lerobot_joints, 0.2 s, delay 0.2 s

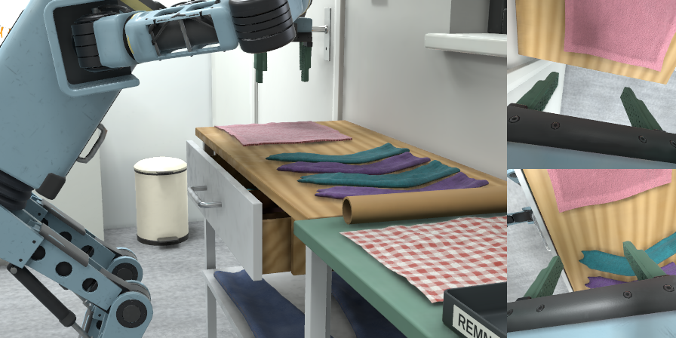R joints 133 46 -77 115 105 -102 -19, 454 -192 941, 0 4 -100, 100 1 0, 90. L joints 128 31 -75 87 96 -103 -33, 567 154 933, -1 -9 -100, -100 0 1, 93. Torso joints 285. Base. Camera 4 -1625 1085, 25 94 -22, 97 -26 0
{"right_j1.pos": 133.3, "right_j2.pos": 45.9, "right_j3.pos": -77.4, "right_j4.pos": 114.5, "right_j5.pos": 104.7, "right_j6.pos": -102.4, "right_j7.pos": -19.3, "right_grip.pos": 82, "left_j1.pos": 128.2, "left_j2.pos": 31.4, "left_j3.pos": -74.6, "left_j4.pos": 87.1, "left_j5.pos": 95.6, "left_j6.pos": -103.2, "left_j7.pos": -32.6, "left_grip.pos": 85, "t1.pos": 285.3, "forward.pos": 0.0, "left.pos": 0.0, "turn_left.pos": 0.0}

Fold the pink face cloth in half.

{"right_j1.pos": 128.9, "right_j2.pos": 34.2, "right_j3.pos": -81.1, "right_j4.pos": 97.7, "right_j5.pos": 95.6, "right_j6.pos": -99.2, "right_j7.pos": -27.7, "right_grip.pos": 59, "left_j1.pos": 123.6, "left_j2.pos": 21.3, "left_j3.pos": -79.3, "left_j4.pos": 74.6, "left_j5.pos": 87.4, "left_j6.pos": -98.7, "left_j7.pos": -35.0, "left_grip.pos": 42, "t1.pos": 285.1, "forward.pos": 0.1, "left.pos": -0.2, "turn_left.pos": 0.0}
